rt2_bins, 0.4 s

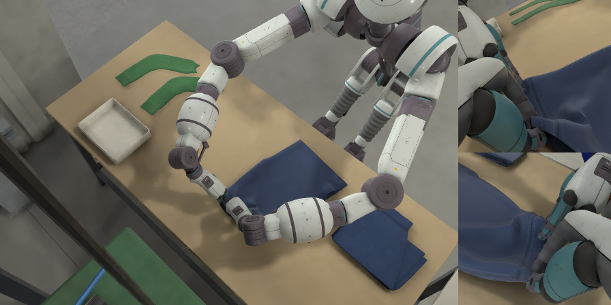R 831 -44 51, -17 3 -99, -1 100 3, 0, tips 22 58 152, 24 78 154, 9 56 78. L 822 72 49, -16 -8 -98, -1 100 -8, 0, tips 23 -46 152, 25 -69 154, 9 -56 79. Base. Camera 1239 540 1677, -30 -38 -88, -76 65 -2

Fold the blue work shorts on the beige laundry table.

0 108 128 151 130 90 126 254 128 128 128 128 128 128 128 128 128 108 128 151 127 90 131 255 128 128 128 128 128 128 128 128 128 128 128 128
